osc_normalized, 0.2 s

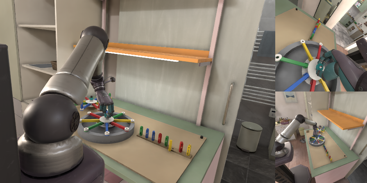R 549 220 95, 6 5 -100, -34 -94 -6, 19, tips 15 30 124, 24 63 125, 6 64 125, -10 42 56, -22 42 51. Base. Camera -179 -339 483, 86 45 -26, 48 -87 8

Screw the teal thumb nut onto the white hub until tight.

[0.000, 0.000, 0.000, 0.000, 0.000, 0.000, 0.93, 0.000, 0.006, 0.000, 0.000, 0.000, 0.000, 0.000, 0.000, 0.000, -0.006, 0.004, -0.003, 0.000, 0.000, 0.000, 0.000, 0.000, 0.000]
